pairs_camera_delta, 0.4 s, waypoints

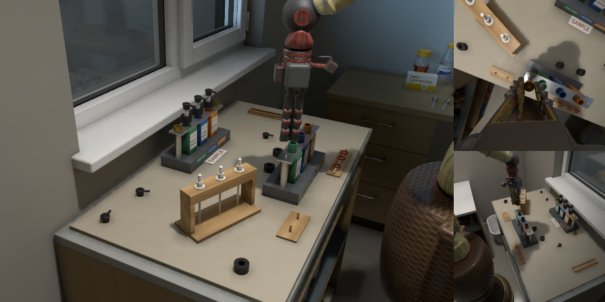R 152 -50 1065, -3 88 47, -1 -47 88, 23. Base. Camera 655, 3 -88 -47

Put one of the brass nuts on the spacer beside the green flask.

position x=+0 y=+26 z=+14 rotation rx=-0.6 ry=+0.2 rz=-0.4 grip=-9
